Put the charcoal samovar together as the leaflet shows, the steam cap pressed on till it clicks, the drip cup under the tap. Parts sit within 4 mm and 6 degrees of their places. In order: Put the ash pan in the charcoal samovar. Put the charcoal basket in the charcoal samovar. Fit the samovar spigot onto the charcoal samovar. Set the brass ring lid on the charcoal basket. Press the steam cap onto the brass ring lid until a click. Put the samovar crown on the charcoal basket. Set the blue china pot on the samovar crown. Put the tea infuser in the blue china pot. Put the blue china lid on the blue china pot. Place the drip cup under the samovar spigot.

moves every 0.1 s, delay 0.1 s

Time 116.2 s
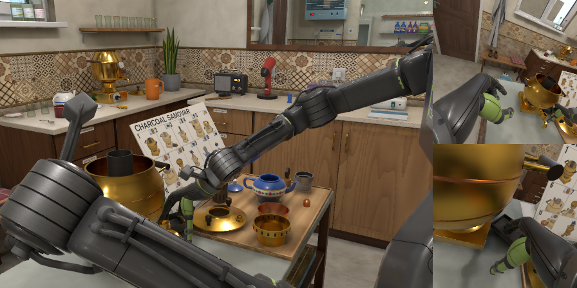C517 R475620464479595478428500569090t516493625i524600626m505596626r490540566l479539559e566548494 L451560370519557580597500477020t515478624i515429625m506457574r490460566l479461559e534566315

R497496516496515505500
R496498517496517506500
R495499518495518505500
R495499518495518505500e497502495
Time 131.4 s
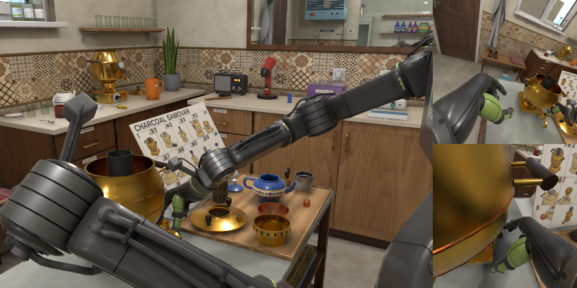C517 R469617464466590472445506584088t515496625i524598626m506600625r490540566l479539559e566553491 L451560370519557580597500477020t515478624i515429625m506457574r490460566l479461559e534566315

R523473538498502505500t500504500i500499500m500497500r500500501l500500501e528486538
R526471537498502505500t500497499i500502500m500499500e531483537
R527470537499502505500m501500500e533483534
R527472537499502504500m500501500e534484530
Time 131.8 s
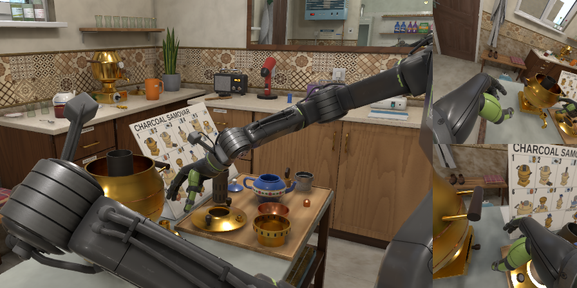C517 R478606481460587471448504585080t515500625i524595626m506596625r490540566l479539560e578547507 L451560370519557580597500477020t515478624i515429625m506457574r490460566l479461559e534566315

R528474539498502504500e536484527
R529479540498502505500e539484524
R530485542498502505500e540484521
R531491543499502505500
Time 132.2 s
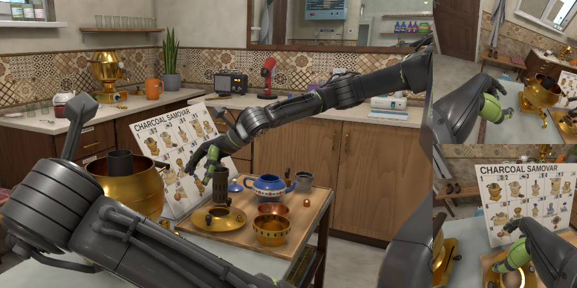C517 R490594499452583470451503587084t515498625i524596626m506596625r490540566l479539560e599539521 L451560370519557580597500477020t515478624i515429625m506457574r490460566l479461559e534566315

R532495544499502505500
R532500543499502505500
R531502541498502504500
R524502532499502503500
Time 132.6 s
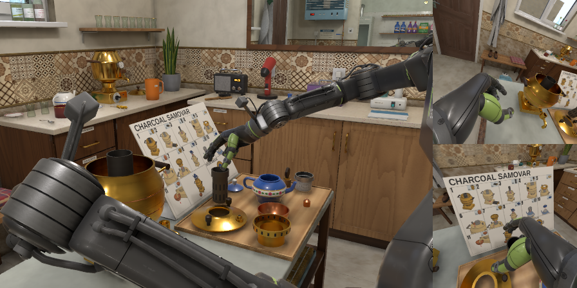C517 R503592518446579470453501588084t515498625i524596626m506596625r490540566l479539560e616535526 L451560371519557580597500477020t515478624i515429625m506457574r490460566l479461559e534566315

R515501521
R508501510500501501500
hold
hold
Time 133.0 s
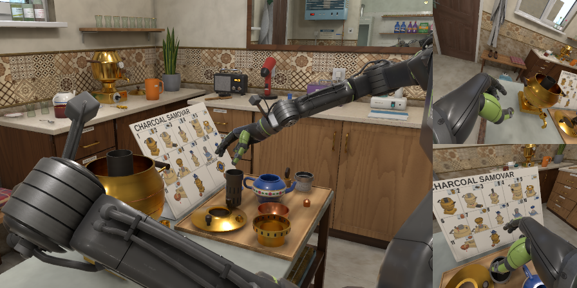C517 R509592526443577470455501589084t515498625i524596626m506597625r490540566l479539560e620533526 L451560371519557580597500477020t515478624i515429625m506457574r490460566l479461559e534566315

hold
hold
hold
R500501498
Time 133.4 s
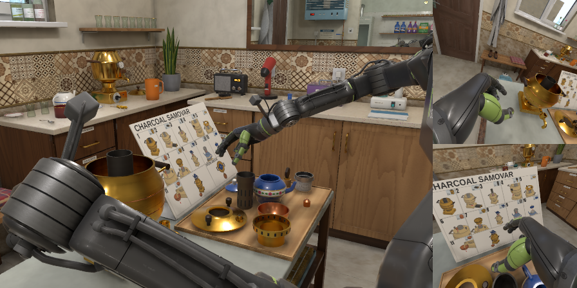C517 R509592526443577471455501589084t515498625i524596626m506596625r490540566l479539560e620533526 L451560371519557580597500477020t515478624i515429625m506457574r490460566l479461559e534566315

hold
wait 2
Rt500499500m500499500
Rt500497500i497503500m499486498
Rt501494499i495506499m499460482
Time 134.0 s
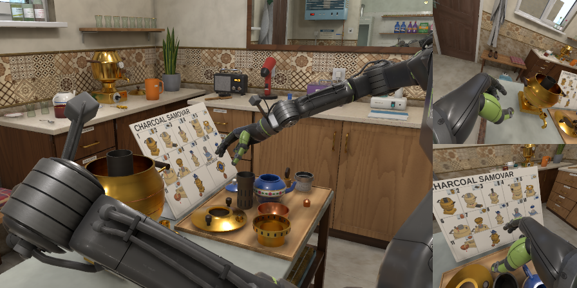C517 R508592526443577471455501589084t515497625i524596626m506596625r490540566l479539560e620533526 L451560371519557580597500477020t515478624i515429625m506457574r490460566l479461559e534566315

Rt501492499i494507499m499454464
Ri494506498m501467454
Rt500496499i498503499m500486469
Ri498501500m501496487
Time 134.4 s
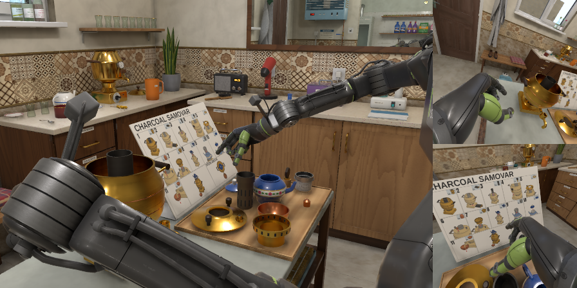C517 R508593526443577471455501589072t515489623i516605624m505545582r490540566l479539560e620533526 L451560371519557580597500477020t515478624i515429625m506457574r490460566l479461559e534566315

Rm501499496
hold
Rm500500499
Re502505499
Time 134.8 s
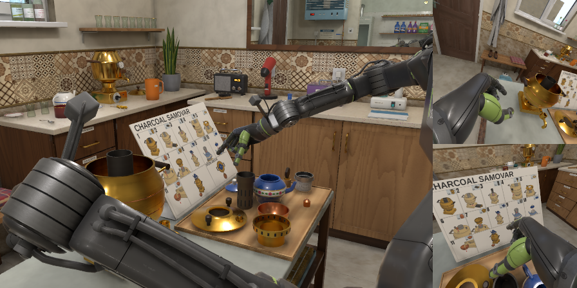C517 R508592526443577471455501589071t515488623i515604624m507543574r490540566l479539560e620533526 L451560371519557580597500477020t515478624i515429625m506457574r490460566l479461559e534566315

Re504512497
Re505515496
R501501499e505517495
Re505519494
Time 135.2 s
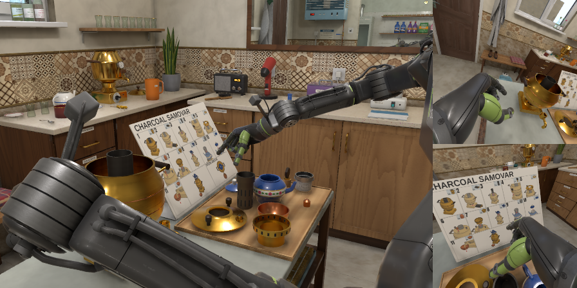C517 R508592526443577471455501589071t515488623i515604624m506543574r490540566l479539560e622537525 L451560371519557580597500477020t515478624i515429625m506457574r490460566l479461559e534566315

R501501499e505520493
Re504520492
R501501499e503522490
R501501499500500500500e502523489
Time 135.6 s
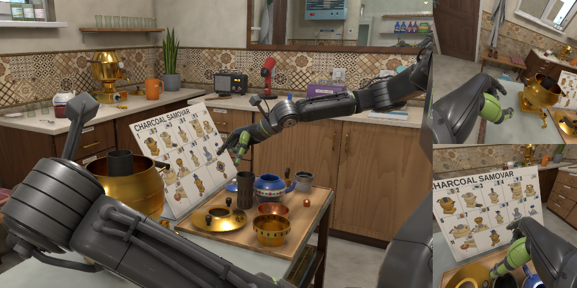C517 R508592526443577471455501589071t515488623i515604624m506543574r490540566l479539560e624548521 L451560371519557580597500477020t515478624i515429625m506457574r490460566l479461559e534566315

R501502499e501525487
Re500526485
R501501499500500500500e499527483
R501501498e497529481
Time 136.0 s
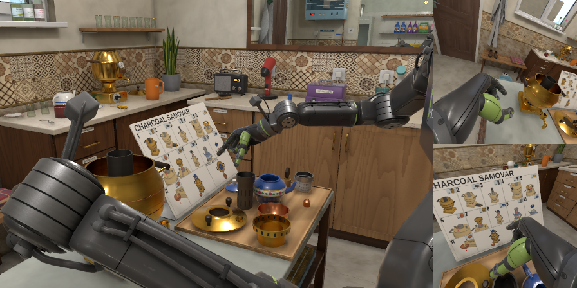C517 R508592526443577471455501589071t515488623i515604624m506543574r490540566l479539560e625559515 L451560371519557580597500477020t515478624i515429625m506457574r490460566l479461559e534566315

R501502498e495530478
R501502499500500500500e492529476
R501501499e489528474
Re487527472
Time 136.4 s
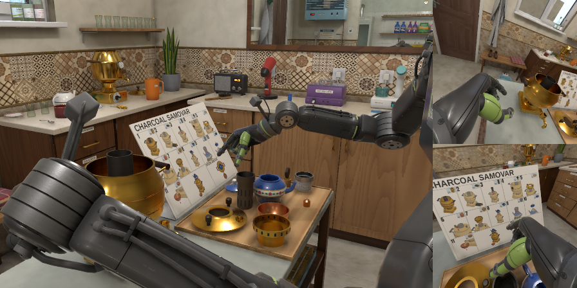C517 R509592526443577471455501589071t515488623i515604624m506543574r490540566l479539560e623569507 L451560371519557580597500477020t515478624i515429625m506457574r490460566l479461559e534566315

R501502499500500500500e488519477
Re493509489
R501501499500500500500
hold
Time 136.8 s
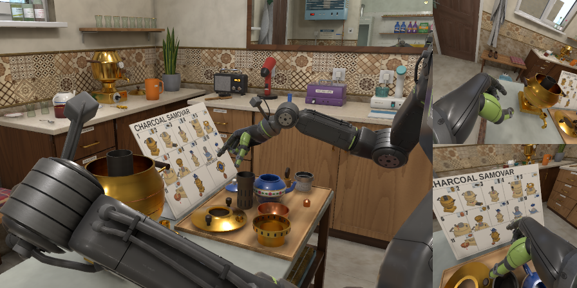C517 R509593526443577471455501589071t515488623i515604624m506543574r490540566l479539560e620577498 L451560370519557580597500477020t515478624i515429625m506457574r490460566l479461559e534566315

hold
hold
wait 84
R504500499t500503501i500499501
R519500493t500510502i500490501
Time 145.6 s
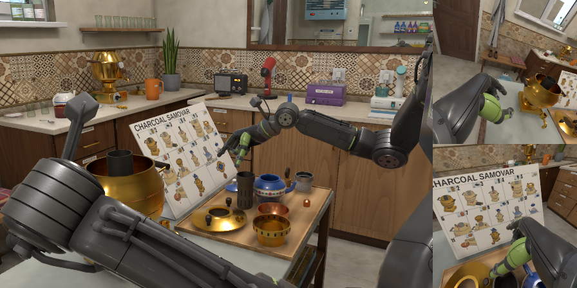C517 R509593526443577471455501589071t515488623i515604624m506543574r490540566l479539560e620577498 L451560371519557580597500477020t515478624i515429625m506457574r490460566l479461559e534566315

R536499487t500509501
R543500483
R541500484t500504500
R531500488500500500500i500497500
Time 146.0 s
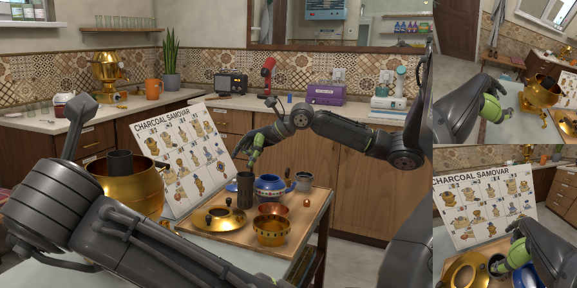C517 R523592520443577471455500589056t516497624i515593625m506543574r490540566l479539560e636578495 L451560371519557580597500477020t515478624i515429625m506457574r490460566l479461559e534566315

R520500492t500508501i500491501m500500498r500500498l500500498
R510501496500500500500t500503500i500497500m500500499r501500500l501500500
Rt499500500i500503500m500500501r500500501
Rm500500501l500500501
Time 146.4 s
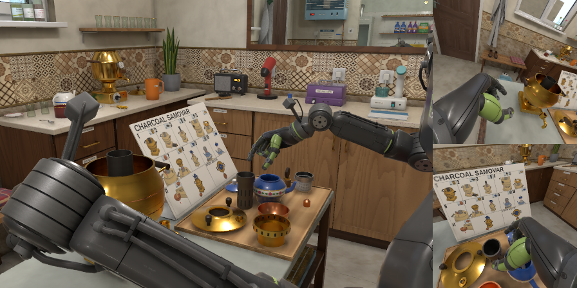C517 R530592518442577471456500590048t516503625i515588626m506543573r490540565l479539559e642578494 L451560371519557580597500477020t515478624i515429625m506457574r490460566l479461559e534566315

hold
hold
hold
R496506497501500501500
R492511494
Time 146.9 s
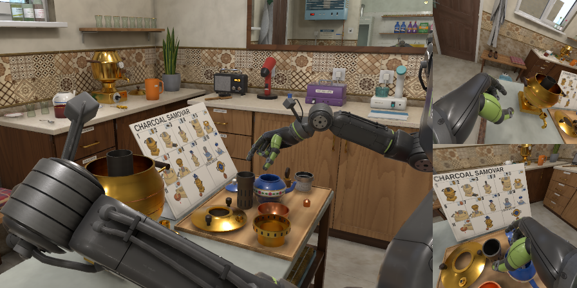C517 R530592518442577471456500590052t514501625i515593626m506543574r490540566l478539560e641579493 L451560371519557580597500477020t515478624i515429625m506457574r490460566l479461559e534566315

R490514493501500501500
R491514494
R491513495
R492512495
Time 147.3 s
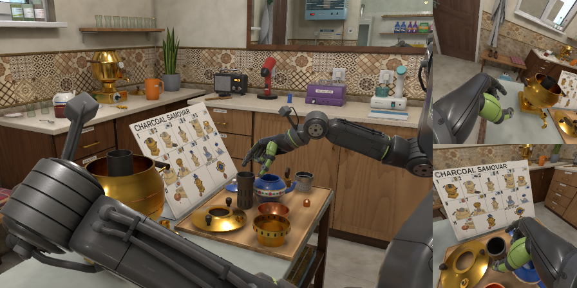C517 R526597515442576472455499590052t514501625i515593626m506543574r490540566l478539560e639581490 L451560371519557580597500477020t515478624i515429625m506457574r490460566l479461559e534566315

R493511496
R495510497
R497505498
hold
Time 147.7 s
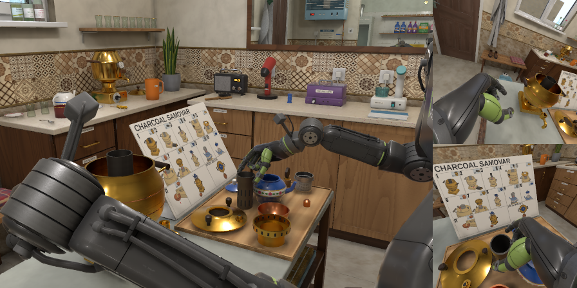C517 R523602514442576472455499590052t514501625i515593626m506543574r490540566l478539560e636583488 L451560371519557580597500477020t515478624i515429625m506457574r490460566l479461559e534566315

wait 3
R501501500
R501501501
hold
hold
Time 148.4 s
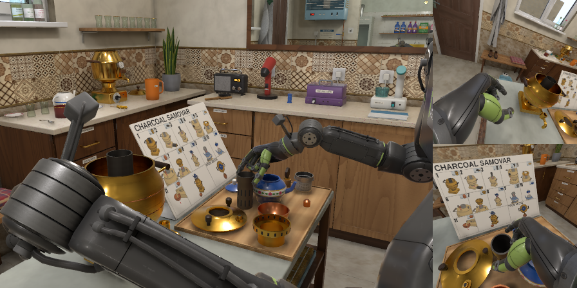C517 R522602514441576472456499590052t514501625i515593626m506543574r490540566l478539560e635583488 L451560371519557580597500477020t515478624i515429625m506457574r490460566l479461559e534566315

hold
Rt501510500i500490500
hold
Rt500509499i499491499
Rt500509499i500490499
Rt500510500i500490500
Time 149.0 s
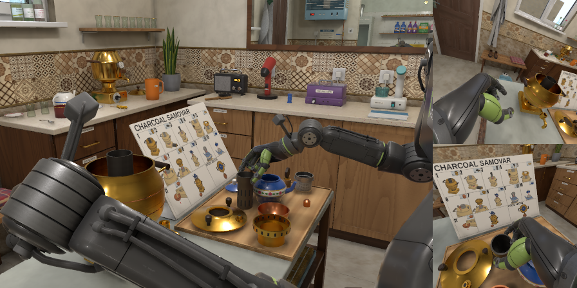C517 R522602514441576472456499590036t515511624i515582625m506543574r490540566l478539560e635583488 L451560371519557580597500477020t515478624i515429625m506457574r490460566l479461559e534566315

Rt500499500i500499500
Rt500505500i501493500m500500499r500500499l501500499
Rt501514498i502486498m500500497r500500497l501500497
Rt501520497i502480496
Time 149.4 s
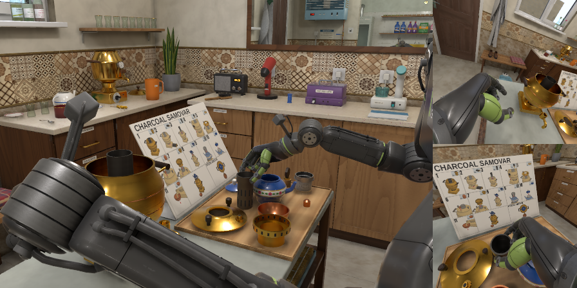C517 R523602514441576472456498590033t515513624i515578626m506543573r490540565l479539558e635583488 L451560371519557580597500477020t515478624i515429625m506457574r490460566l479461559e534566315

Rm500500497r500500497l501500497
Rt502522497i502479496m500500497r500500497l501500498
Rt502522496m500500497l500500498
Rm500500497r500500497l500500498
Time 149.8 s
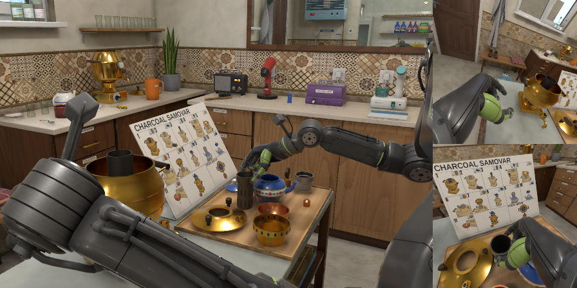C517 R523602514441576472456499590031t515514624i515577625m506543569r490540562l479539556e635583488 L451560371519557580597500477020t515478624i515429625m506457574r490460566l479461559e534566315

Rm500500497l500500498
Rm500500497r500501497l500501498
R501493500
R501480500m500500497r500501498l500501498
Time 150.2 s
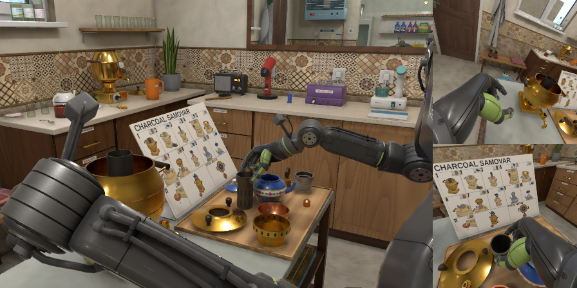C517 R523601514442576472456499590031t515515624i515577625m506543566r490540559l479540553e635583488 L451560371519557580597500477020t515478624i515429625m506457574r490460566l479461559e534566315

R495466495500499501500
R485459487
R476457479500498500500m500502499r500501499l500501499
R472459475500497500500e458494511
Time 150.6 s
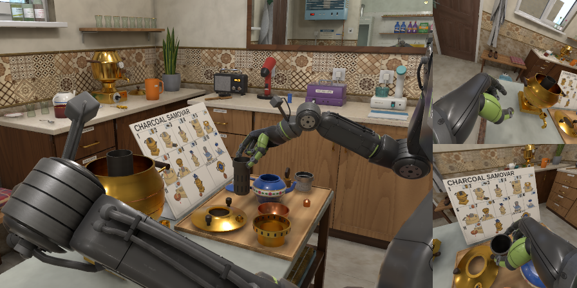C517 R517585509442576471454498589031t515515624i515578625m506544563r490541557l478541551e626582492 L451560371519557580597500477020t515478624i515429625m506457574r490460566l479461559e534566315

R470460473e454493509
R470462474500498500500r499501499
R470462473499498500500
R470462473499497500500
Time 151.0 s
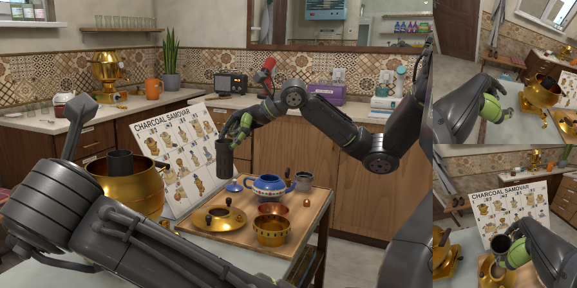C517 R505570499443576470452498587032t515515624i515578625m506545563r490542556l478542551e612580494 L451560371519557580597500477020t515478624i515429625m506457574r490460566l479461559e534566315

R470462473
R469462473500498500500
R468464472500498501500
R468467471500498501500
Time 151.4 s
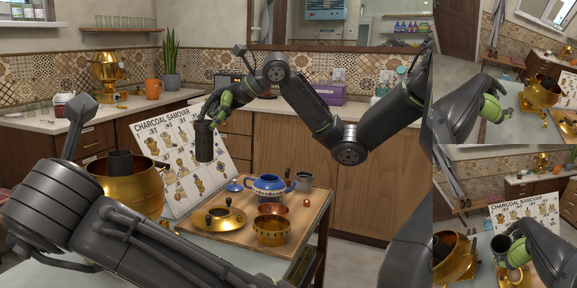C517 R492553487444576468449499586032t515515624i515578625m506545563r490542556l478542551e589573492 L451560370519557580597500477020t515478624i515429625m506457574r490460566l479461559e534566315

R467469470500498500500
R465472469500497500500
R464474468e462467487
R463476468500498501500e468461496
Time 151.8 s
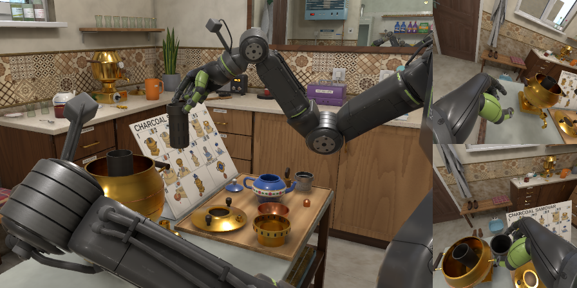C517 R477541473445576466446499584032t515515624i515578625m506545563r490542556l478542551e570563485 L451560370519557580597500477020t515478624i515429625m506457574r490460566l479461559e534566315

R463477468500498501500e471455500
R463479469e472456493
R464480469499498501500e472462480
R463484467499497501500e474468470
